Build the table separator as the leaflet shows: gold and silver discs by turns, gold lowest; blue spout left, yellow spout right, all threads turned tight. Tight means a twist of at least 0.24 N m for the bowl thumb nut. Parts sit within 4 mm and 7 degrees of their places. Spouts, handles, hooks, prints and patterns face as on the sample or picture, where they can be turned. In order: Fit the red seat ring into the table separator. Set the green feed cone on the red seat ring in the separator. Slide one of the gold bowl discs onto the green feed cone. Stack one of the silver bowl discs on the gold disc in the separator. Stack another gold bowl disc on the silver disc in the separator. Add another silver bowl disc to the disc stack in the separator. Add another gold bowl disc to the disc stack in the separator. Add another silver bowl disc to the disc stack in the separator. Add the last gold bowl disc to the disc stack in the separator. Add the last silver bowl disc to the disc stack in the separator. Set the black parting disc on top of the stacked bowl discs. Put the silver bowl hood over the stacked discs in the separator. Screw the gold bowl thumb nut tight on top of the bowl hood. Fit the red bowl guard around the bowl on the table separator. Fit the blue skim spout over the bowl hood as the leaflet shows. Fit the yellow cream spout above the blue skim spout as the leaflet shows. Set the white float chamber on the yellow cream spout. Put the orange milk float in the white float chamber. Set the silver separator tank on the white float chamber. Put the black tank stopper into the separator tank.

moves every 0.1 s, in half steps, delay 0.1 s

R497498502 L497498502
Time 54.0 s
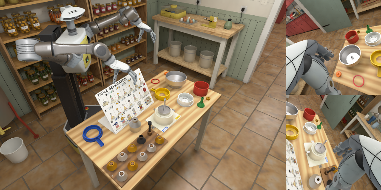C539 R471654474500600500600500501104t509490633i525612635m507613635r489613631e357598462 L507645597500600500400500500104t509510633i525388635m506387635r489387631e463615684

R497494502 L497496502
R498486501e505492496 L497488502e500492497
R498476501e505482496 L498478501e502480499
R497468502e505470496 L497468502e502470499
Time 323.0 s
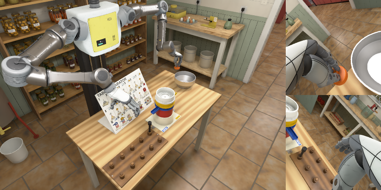C539 R474671430500600500594500467104t508479627i525624628m507625628r489626624e365600417 L581708610499600501412500452004t517460634i526439636m506440635r489454560e539602664

L542462415499522498500t500492497
L523462409499524498500t500492497
L507460404499522498500t499492498
L490462404500520500500t499492498
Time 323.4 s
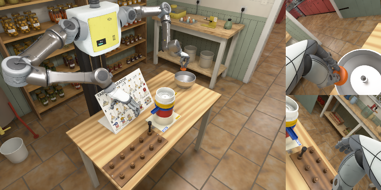C539 R474671430500600500594500467104t508479627i525624628m507625628r489626624e365600417 L588700591500600500405500468004t517460634i526439636m506440635r489454560e544606658

L475464404500520500500t499491498
L465464407499520498500t499491497
L457466410497518500500t499491497e523534456
L454468412498518501500t499491497
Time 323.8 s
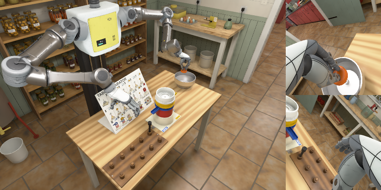C539 R474671430500600500594500467104t508479627i525624628m507625628r489626624e365600417 L581693570500600500402500482004t517460634i526439636m506440635r489454560e549614650

L452468414500518500500t499492497i499507497
L450468413500518500500t499492497
L450470413500518500500t499491497e525536432
L450470413500518500500t499491497i498506498m500502499e529524425
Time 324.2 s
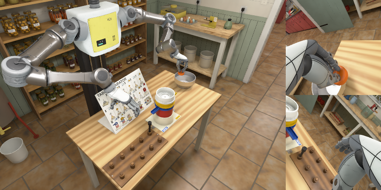C539 R474671430500600500594500467104t508479627i525624628m507625628r489626624e365600417 L571686550500600500400500496004t517460634i526440635m506440635r489454560e554622637

L450468413498518501500t499491497e526522420
L450468413498518501500t499491497
L451468412500520500500t499491497
L452468414500520500500t499492498
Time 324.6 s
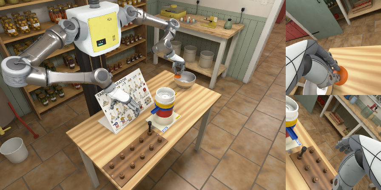C539 R474671430500600500594500467104t508479627i525624628m507625628r489626624e365600417 L561679531501600500400500510004t517460634i526440636m506440635r489454560e559628619

L451468415498518501500t499492498e511518406
L450470413498518501500t498492498e510512404
L451468415500518500500t498491497e505510400
L451468415500516500500t498491497e499508400
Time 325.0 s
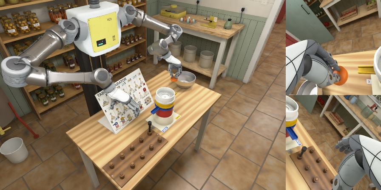C539 R474671430500600500594500467104t508479627i525624628m507625628r489626624e365600417 L550673511500600500403500523004t517460634i526440636m506440635r489454560e561632598

L451472412498514501500t498491497e496498399
L448478411498516501500t498491497e503470399
L451484415498518501500t498492497e504454403
L457498423498522501500t498492497e495474425
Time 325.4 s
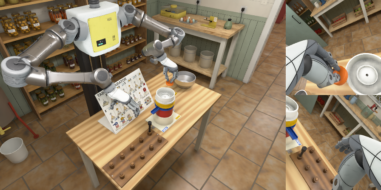C539 R473671430500600500594500467104t508479627i525624628m507625628r489626624e365600417 L540668492500600500406500535004t517460634i526440636m506440635r489454560e561627576

L464514437498524501500t498491498e489494447
L479520464497520500500t498491498e491506477
L492520489497512500500t498491498
L500514503498506501500t498491497
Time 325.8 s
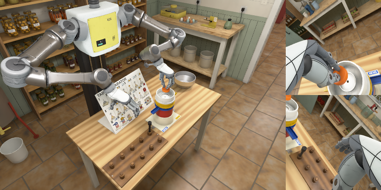C539 R473671429500600500594500467104t508479627i525624628m507625628r489626624e365600417 L534672482501600500412501548004t517460635i526440636m506440635r489454560e559627569

Lt498491497
Lt498491497
Lt498492497
Lt497492497
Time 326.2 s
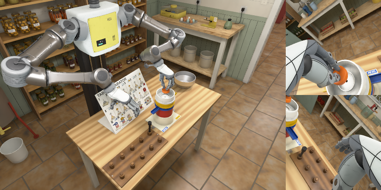C539 R473671430500600500594500467104t508479627i525624628m507625628r489626624e365600417 L534673482500600500413500549004t517460634i526440636m506440635r489454560e559628570

Lt497491497
L501498504t497491497
Lt497491497
L501498504t497491497
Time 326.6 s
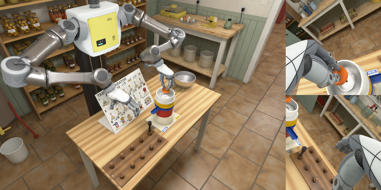C539 R473671430500600500594500467104t508479627i525624628m507625628r489626624e365600417 L535673482500600500413500549004t517460634i526440636m506440635r489454560e560628570

Lt497491497
Lt497491497
Lt497491497
L500502503500500497500t497491497
L498510504502500496500t497491497
L498524504502500496500t497491497
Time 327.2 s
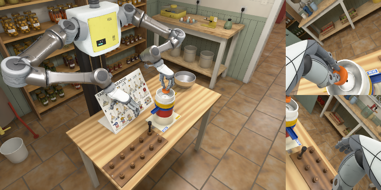C539 R473671430500600500594500467104t508479627i525624628m507625628r489626624e365600417 L535674482501600500413501549004t517460634i526440636m506440635r489454560e559628570

L498540504t497491497
L500546503t497491497
L500538503t497491497
L501526504t497491497
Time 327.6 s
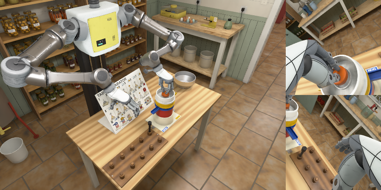C539 R473671430500600500594500467104t508479627i525624628m507625628r489626624e365600417 L535683482502600501413502549004t517460634i526440636m506440635r489454560e557633571

L501518504t497491497e500504503
L500510503t498496499i499503499m500501500e502498499
L500504503t500499500i500500501m500501500
Lt500501500i500499500m500499500
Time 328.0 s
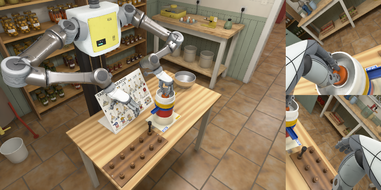C539 R473671430500600500594500467104t508479627i525624628m507625628r489626624e365600417 L534685482503600501413502549005t517461634i526439636m506440635r489454560e557633571

hold
Lt500501500i500499500m500498500
Lt500501500i500498500m500498500
Lt499506500i500494500m500494500r500500501
Lt498510500i500488500m500490500r500502505
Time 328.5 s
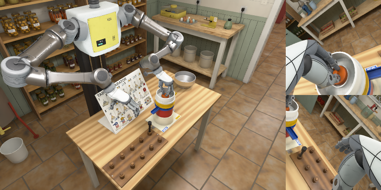C539 R473671430500600500594500467104t508479627i525624628m507625628r489626624e365600417 L534685482502600501413502549008t517461634i526438636m506437635r489454560e557633571

Lt498512500i500488499m500493500r500503507
Lt498511500i499490499r500503507
Lt499503500r500501506
Lt500498500i500499500r500500504
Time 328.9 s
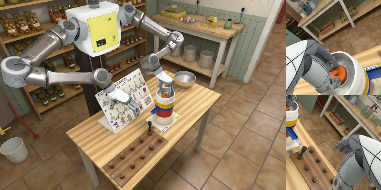C539 R473671430500600500594500467104t508479627i525624628m507625628r489626624e365600417 L534686482502600501413502549030t515474634i525425635m506429635r489457568e557633571

L500488503t501496500i501504500m501500500
L501474504t500501500i501501500m501495500r500500501
L510456520m500496500r500500501
L521442539498498501500
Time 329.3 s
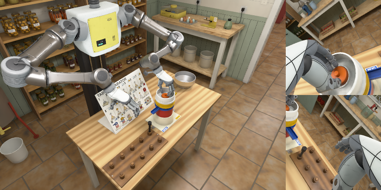C539 R473671429500600500594500467104t508479627i525624628m507625628r489626624e365600417 L535682483502600501413502549029t515472634i526426635m507427635r489457571e558631572

L534456564e526468560
L546486585501498502500e524474588
L551514594501496502500e518482603
L550528593e510484606
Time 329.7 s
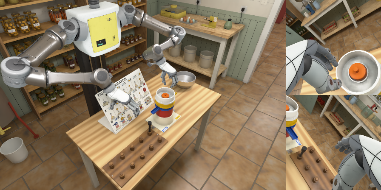C539 R473671430500600500594500467104t508479627i525624628m507625628r489626624e365600417 L543676497502600500412501547032t515474634i526425635m507426635r489457571e563626590

L550536590
L550538590500498500500
L547540589
L547540589500498500500e488474593
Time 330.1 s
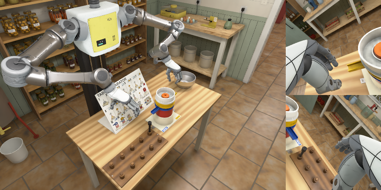C539 R474671430500600500594500467104t508479627i525624628m507625628r489626624e365600417 L554684517501600500411501546032t515474634i526425635m507426635r489457571e562623614

L549540588e486468587
L549540588500498500500e483468582
L547540589e479468577
L546538588498498501500e477466571
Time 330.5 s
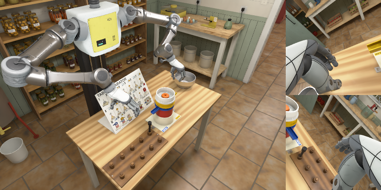C539 R474671430500600500594500467104t508479627i525624628m507625628r489626624e365600417 L564693536501600500411501545032t515474634i526425635m507426635r489457571e558615633

L548540586e477468561
L549540588500496500500
L547540589
L546538588500498500500
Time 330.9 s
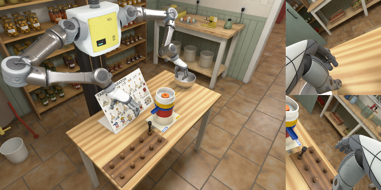C539 R474671430500600500594500467104t508479627i525624628m507625628r489626624e365600417 L575702555500600500410500543032t515474634i526425635m507426635r489457571e553608646

L548538586500498500500
L548538586
L545538583500498500500e486486522
L541534577
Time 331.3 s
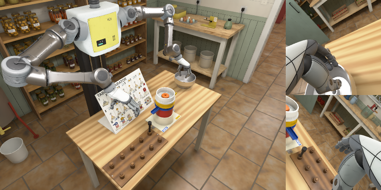C539 R474671430500600500594500467104t508479627i525624628m507625628r489626624e365600417 L585711574500600500409500542032t515474634i526425635m507426635r489457571e549604653

L529526558500498500500
L518516539
L508506519
hold
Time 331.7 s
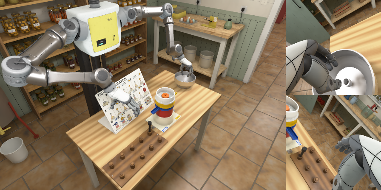C539 R474671430500600500594500467104t508479627i525624628m507625628r489626624e365600417 L591716585500600500409499541032t515474634i526425635m507426635r489457571e547604655

hold
hold
hold
hold
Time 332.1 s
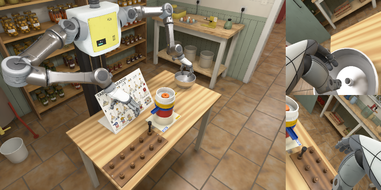C539 R474671430500600500594500467104t508479627i525624628m507625628r489626624e365600417 L592716585500600500409500541032t515474634i526425635m507426635r489457571e547604655

L494498499
hold
hold
hold
L497510500
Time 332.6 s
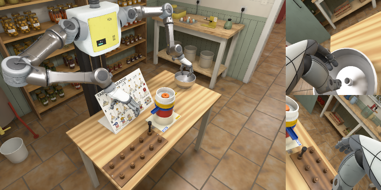C539 R474671430500600500594500467104t508479627i525624628m507625628r489626624e365600417 L591716585500600500409500541032t515474634i526425635m507426635r489457571e547605655

L497528500
L498548501
L498562501
L496566501497498500500
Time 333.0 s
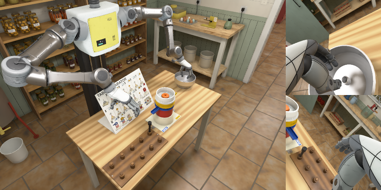C539 R474671430500600500594500467104t508479627i525624628m507625628r489626624e365600417 L591724585500600500409500541032t515474634i526425635m507426635r489457571e546614654

L496560501
L498542501e497540485
L497526500t500498500m500501500e501522487
L497512500t501495500i500503500m500504500e501514492
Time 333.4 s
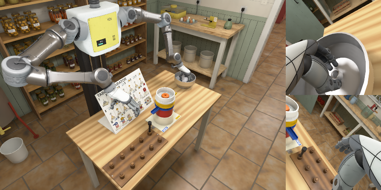C539 R474671430500600500594500467104t508479627i525624628m507625628r489626624e365600417 L591736585500600499409500540032t515474634i526425635m507426635r489457571e544623652

L498504501e500506497
Lt501495500m500504500e502504496
Lt501496500i500503500m500504500
Lt500501500i500503501m500504500
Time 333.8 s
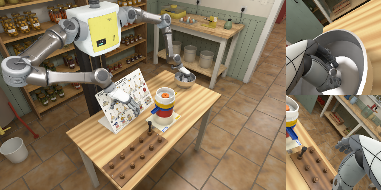C539 R474671430500600500594500467104t508479627i525624628m507625628r489626624e365600417 L591737585500600499409500540024t515469634i526428635m506430635r489457571e544624652

Li500503501m500505500
Li500504500m500499500
Li500506500
Li500506500m500498500
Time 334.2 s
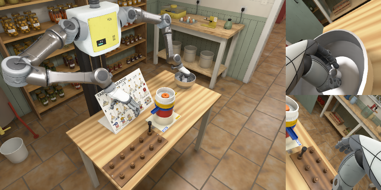C539 R474671430500600500594500467104t508479627i525624628m507625628r489626624e365600417 L591737585500600499409500540022t515471634i526432635m507432635r489457571e544624652

Li500505500
Lt500498500i499502500m500501500
Lt501491498i499504498m500504498r500500499
Lt501487497i498506498m500506498r500500497
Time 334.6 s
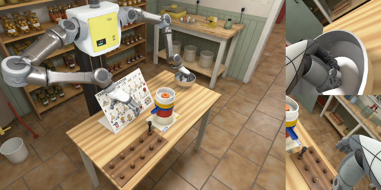C539 R474671430500600500594500467104t508479627i525624628m507625628r489626624e365600417 L591737585500600499409500540019t515470634i526437636m507432635r489457571e544624652

Lt501488497
Lt501487496i499507497m500505498r500500497
Lt501484496i499509497m500506498r500500497
Lt501483495m500507497r500500497
Lt501483495i498510497r500500497
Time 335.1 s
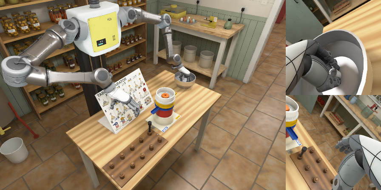C539 R474671430500600500594500467104t508479627i525624628m507625628r489626624e365600417 L591737585500600499409500540017t516468634i526437635m507433635r489457567e544624652

Lt501483495m499508497r500499497
Lt501483495r500499497
Lt501483495r500499497
Lt501483495
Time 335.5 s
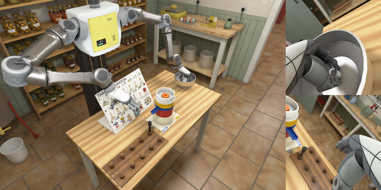C539 R474671430500600500594500467104t508479627i525624628m507625628r489626624e365600417 L591737585500600499409500540016t516468634i526438636m506433635r489456563e544624652

Lt501483495r500499498
Lt501483495
Lt501483495i498509497r500498499
Lt500483495
L497496500t500483495
L497486500t500483495
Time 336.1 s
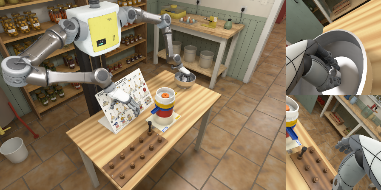C539 R474671430500600500594500467104t508479627i525624628m507625628r489626624e365600417 L591737585500600499409500540016t516468634i526438636m506433635r489453560e544624652

L497468500500502500500t500483495
L495442494500506500500t500480494i498510496m500508497
L491418487500510500500t500482494
L481406474502510499500t500479493i497511496m500509496
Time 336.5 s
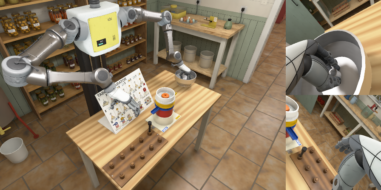C539 R474671430500600500594500467104t508479627i525624628m507625628r489626624e365600417 L590726584500600499410500544016t516467634i526438635m506433635r489453560e546614654

L475406459500510500500t501477492i497511495m500511495
L466414446501512502500t501476492m500512495
L460422435500512500500t500476492i497512495
L457432427500510500500t500476492e520476476
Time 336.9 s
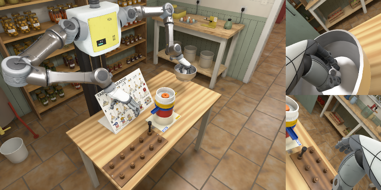C539 R474671430500600500594500467104t508479627i525624628m507625628r489626624e365600417 L584708572500600500414500551015t516467634i526438635m506433635r489453560e549602653

L455440424500510500500t500476492e522488469
L453446421500510500500t500476492e523500466
L451450419500508500500t500477492e524512461
L450452417500508500500t500477492e526514457
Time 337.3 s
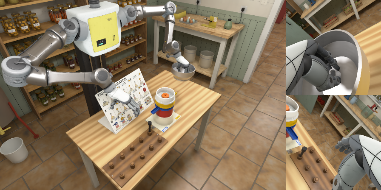C539 R474671430500600500594500467104t508479627i525624628m507625628r489626624e365600417 L574697555500600500418500557015t516467634i526438635m506433635r489453560e553602647

L450452417500510500500t500477492
L452452416500510500500t500477492
L452452416500510500500t499477492
L452452416500510500500t499477491m500512494
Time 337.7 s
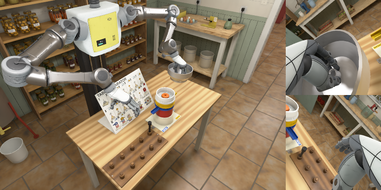C539 R474671430500600500594500467104t508479627i525624628m507625628r489626624e365600417 L564687536500600500422500563015t516467634i526438635m506433635r489453560e559606635

L451452419500510500500t499477491
L451452419498510501500t499477491i498511496e525514418
L450452417498510501500t499477492e524510414
L450452417500510500500t499477492e521510406
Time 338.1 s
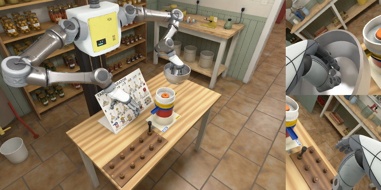C539 R474671430500600500594500467104t508479627i525624628m507625628r489626624e365600417 L554677518500600500427500568015t516467634i526438635m506433635r489453560e564610619

L451452419500510500500t499477492e516508402
L450454417500508500500t499477492e514504403
L450458417500508500500t498477492e508504398
L449466416500510500500t498477492e502504397
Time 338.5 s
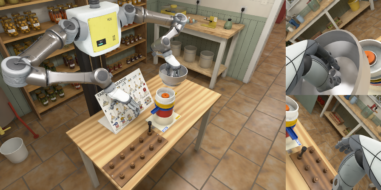C539 R474671430500600500594500467104t508479627i525624628m507625628r489626624e365600417 L544668500500600501432500573015t516467634i526438635m506433635r489453560e568611598

L449480416500512500500t498477492e496510402
L456508426498514501500t498477492e490520421
L466532443497514500500t498477492e485530442
L482536471499510498500t498477492e489528471
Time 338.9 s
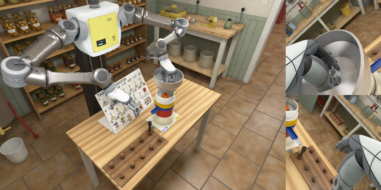C539 R473671429500600500594500467104t508479627i525624628m507625628r489626624e365600417 L535670483500600501439499579015t516467634i526438635m506433635r489453560e566615580

L493530493498506501500t498477492e493522493
L501516504498504501500t498477492e497510502
Lt498477492e500502503
Lt497477492
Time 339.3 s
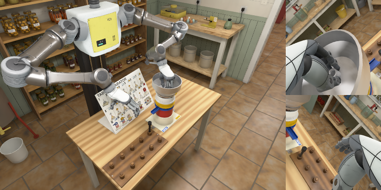C539 R474671430500600500594500467104t508479627i525624628m507625628r489626624e365600417 L534674482500600501442499581015t516467634i526438635m506433635r489453560e565618579

Lt497477492
L498498501t497477492
Lt497477492
L498498504499498498500t497477492m500513494
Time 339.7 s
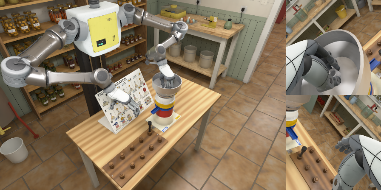C539 R473671429500600500594500467104t508479627i525624628m507625628r489626624e365600417 L534674481500600501442499581015t516467634i526438635m506433635r489453560e565618579

L498500504496498495500t497477492
L498506504498500494500t497477492
L498514504498500494500t497477492
L498518501t497477492
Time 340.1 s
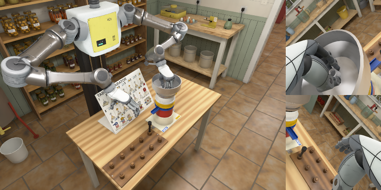C539 R473671430500600500594500467104t508479627i525624628m507625628r489626624e365600417 L534676482504600499441503581015t516467634i526438635m506433635r489453560e564620579

L500514503t497477492
L500510503t498488496i499505498m500506497
Lt500499500i500501500m500501500
L500500503t500501500i500499500m500499500
